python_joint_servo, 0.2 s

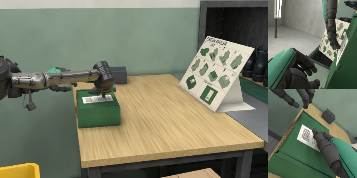R joints 75 34 -69 63 113 -63 -70, 610 -100 810, 3 20 -98, 12 97 20, 20, tips 55 104 74, 27 138 103, 4 140 115, -17 144 99, -40 124 84. L joints 46 17 -79 107 -54 -100 51, 509 38 867, 66 57 -49, -69 20 -69, 15, tips 15 -32 124, 21 -62 126, 4 -62 125, -12 -63 122, -27 -65 109. Torso joints 201. Base. Camera 485 -1167 1211, 22 93 -29, 97 -23 0
right.servo_j([1.310, 0.586, -1.202, 1.091, 1.979, -1.096, -1.220])
right.gripper.move(0.020)
right.move_thumb(0.055, 0.104, 0.074)
right.move_index(0.027, 0.138, 0.103)
right.move_middle(0.004, 0.140, 0.115)
right.move_ring(-0.017, 0.144, 0.099)
right.move_little(-0.040, 0.124, 0.084)
left.servo_j([0.808, 0.304, -1.374, 1.864, -0.939, -1.753, 0.896])
left.gripper.move(0.015)
left.move_thumb(0.015, -0.032, 0.124)
left.move_index(0.021, -0.062, 0.126)
left.move_middle(0.004, -0.062, 0.125)
left.move_ring(-0.012, -0.063, 0.122)
left.move_little(-0.027, -0.065, 0.109)
torso.move(0.201)
base.move(0.000, 0.000, 0.000)

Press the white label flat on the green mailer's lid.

right.servo_j([1.267, 0.598, -1.205, 1.133, 1.968, -1.020, -1.192])
right.gripper.move(0.022)
right.move_index(0.027, 0.143, 0.097)
right.move_ring(-0.018, 0.145, 0.098)
right.move_little(-0.040, 0.125, 0.084)
left.servo_j([0.767, 0.504, -1.380, 2.020, -0.974, -1.652, 0.957])
left.gripper.move(0.016)
left.move_thumb(0.015, -0.032, 0.125)
left.move_ring(-0.012, -0.062, 0.122)
